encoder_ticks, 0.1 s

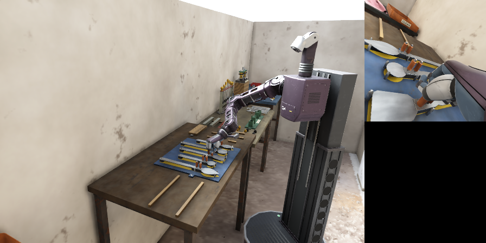R joints 52 42 -86 109 2 -51 85, 514 -58 860, 27 19 -94, 94 18 31, 0, tips 29 55 86, 17 36 53, 4 34 54, -8 32 50, -19 32 46. Torso joints 704. Base. Camera 922 1104 1462, -20 -93 -32, -98 20 1
2636,2528,1070,3287,2068,1462,3009,0,29,55,86,17,36,53,4,34,54,-8,32,50,-19,32,46,704,0,0,2048

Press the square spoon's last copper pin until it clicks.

2623,2523,1071,3273,2053,1471,3015,0,29,55,86,17,36,53,4,34,54,-8,31,49,-18,31,46,704,0,0,2048
